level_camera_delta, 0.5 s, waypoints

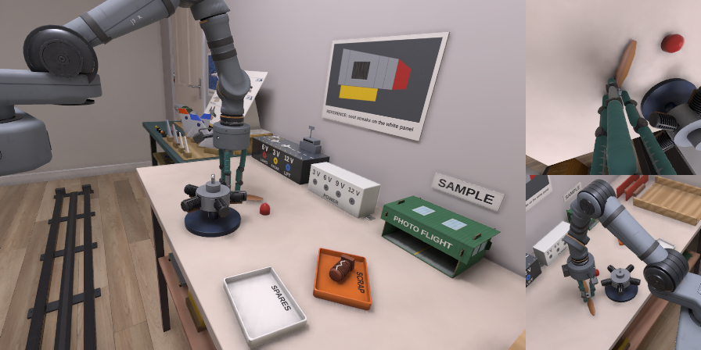R -76 335 725, -1 100 0, 78 1 -63, 30. Base. Camera 1155, 2 36 93, 100 -6 0

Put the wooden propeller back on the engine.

R497410484500500500470 B500500500
